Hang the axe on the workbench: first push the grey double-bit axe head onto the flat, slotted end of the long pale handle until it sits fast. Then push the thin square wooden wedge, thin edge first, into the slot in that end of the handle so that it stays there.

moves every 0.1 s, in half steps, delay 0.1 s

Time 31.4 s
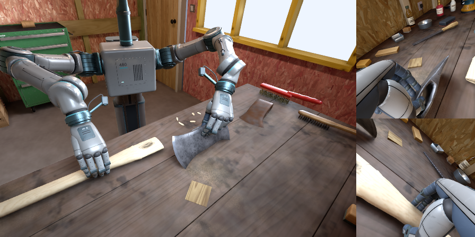C535 R450612347500600500561500421037t515522621i521575623m504573623r488571620l472571608e363561417 L526596375466594497500503600012t519462619i522433621m506437620r492471564l483469556e547551488

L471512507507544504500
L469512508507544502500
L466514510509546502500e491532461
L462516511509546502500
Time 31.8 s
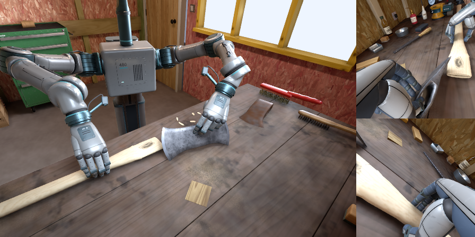C535 R450612347500600500561500421037t515522621i521575623m504573623r488571620l472571608e363561417 L521596377466594507528504596012t517462619i523434622m506437620r492471564l483469556e547557483

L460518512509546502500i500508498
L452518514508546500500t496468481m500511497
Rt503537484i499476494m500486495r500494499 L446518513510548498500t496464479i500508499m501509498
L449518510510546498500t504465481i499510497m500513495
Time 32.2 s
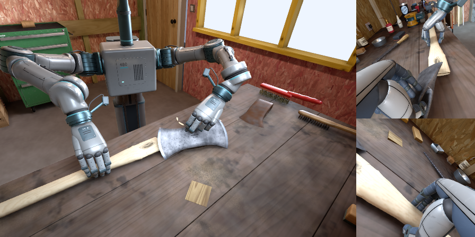C535 R450612348500600500561500421037t515522621i521575623m504573623r488571620l472571608e363561417 L515598380469594516555504583007t515463619i523438621m505443618r492471564l483469556e545561477

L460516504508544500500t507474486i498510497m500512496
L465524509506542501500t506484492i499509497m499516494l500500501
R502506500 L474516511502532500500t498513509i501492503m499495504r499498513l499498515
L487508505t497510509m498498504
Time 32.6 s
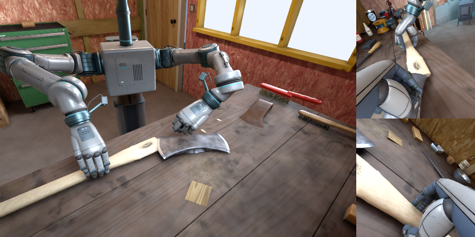C535 R450612347500600500561500421037t515521621i521574623m504573623r488571620l472571608e363561417 L506601382477593528578500563000t518448613i523441620m507447619r492471565l483469557e539564468

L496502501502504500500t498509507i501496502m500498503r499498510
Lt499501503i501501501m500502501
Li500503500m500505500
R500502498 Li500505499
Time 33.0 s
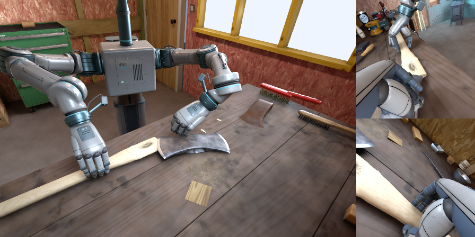C535 R450612347500600500561500421037t515521621i521574623m504573623r488571620l472571608e363561417 L505602383479593529580500560001t515457622i524437623m506445623r491469579l482468570e537565466

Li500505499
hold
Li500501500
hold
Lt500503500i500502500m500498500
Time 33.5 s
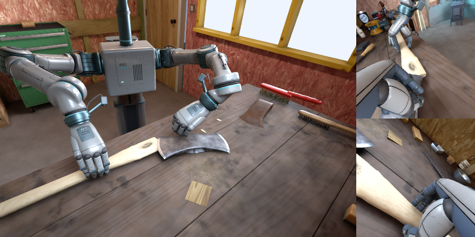C535 R450612347500600500561500421037t515521622i521574623m504573623r488571620l472571608e363561417 L505602383479593529580500560000t515457623i524442622m506447623r491469579l482468570e537565466

L500496500t500516500i500490501m500486501
L500488500t500527500i500481501m500477500
L501482498500498500500t500535499i500468500m500467499
R502502501 L501478498500494498500t500537499i500469497m500463499
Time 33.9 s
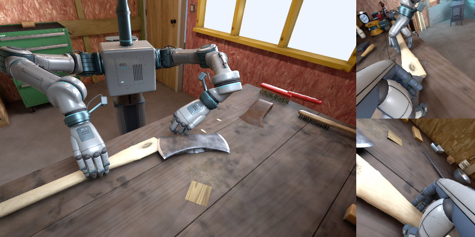C535 R449612347500600500561500421037t515521622i521574623m504573623r488571620l472571608e363561417 L505600383479593529580500560033t515477623i524428624m506429624r491469579l482468570e537564466

L505482497497484495500t500526499i500475496m500472499
L509488496496476493500t500514499
L511492495496472491500
L511496495498470490500
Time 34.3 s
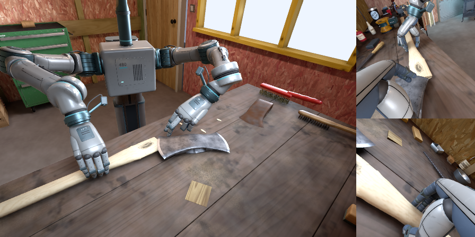C535 R450612347500600500561500421037t515521622i521574623m504573623r487571620l472571608e363561417 L507597382479595524571498570093t515508622i524398620m506397623r491469579l482468570e539561470

L509498496498468490500
L509496496495468489500
L511496495495470489500
L511496495496470491500
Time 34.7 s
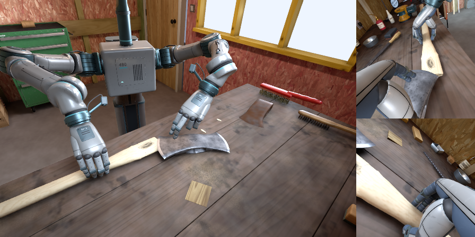C535 R450612347500600500561500421037t515521622i521574623m504573623r487571620l472571608e363561417 L509596381482597517552495585093t515509622i524398620m506396623r491469579l482468570e542555477

L511496493496468491500
Rm501488496 L509498494498468490500
L509500494497470488500e494474518
L511502493497470488500
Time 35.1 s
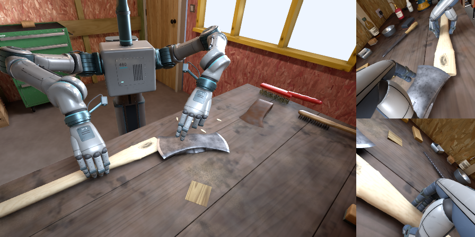C535 R450612347500600500561500421037t515521622i521574623m504573623r487571620l472571608e363561417 L512595379485598510530495595093t515509622i524398620m506396623r491469579l482468570e542549481

L513504493496468491500
L511506493496468491500
L511508493497470488500
L510508491497470488500
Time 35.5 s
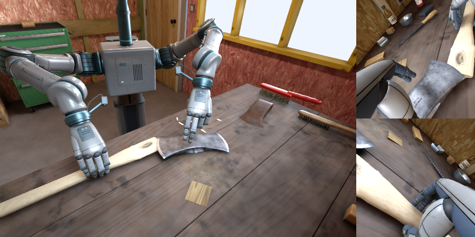C535 R450612347500600500561500421037t515521622i521574623m504573623r487571620l472571608e363561417 L515596378491599504506496600093t515509622i524398620m506396623r491469579l482468570e539543484

L510506491498470490500
L511506493498468490500
L509506496498474490500
L507504496498482492500e476484496
